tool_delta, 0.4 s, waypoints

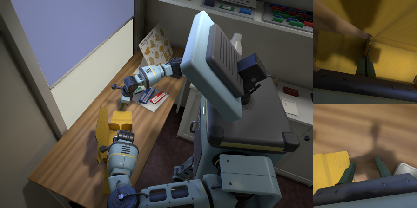R -150 971 848, -32 95 1, -7 -4 100, 56. L -127 944 451, -25 97 -1, -5 0 100, 2. Base. Camera 987, 6 74 67, 100 -8 0

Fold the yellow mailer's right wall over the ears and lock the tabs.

R500490500500500500501 L499500507500498501498 B500500500
